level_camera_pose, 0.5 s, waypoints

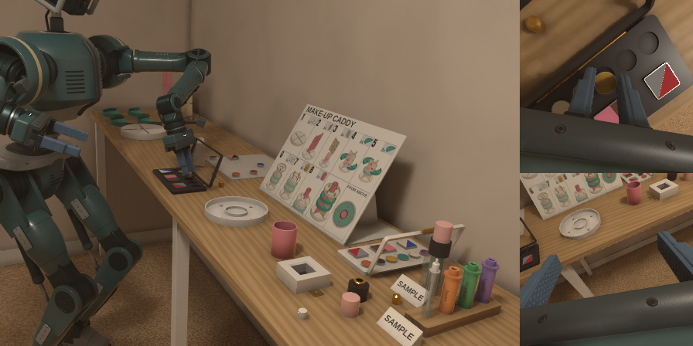R -371 285 1009, 92 35 19, 20 1 -98, 110. L -191 468 1441, 32 94 -12, -38 1 -93, 25. Base. Camera 509, 2 31 95, 100 -7 0
R407571502592535519520501402110 L452617610532594488462501407025 B500500500

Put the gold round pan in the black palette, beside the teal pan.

L453621610531594487462500407021
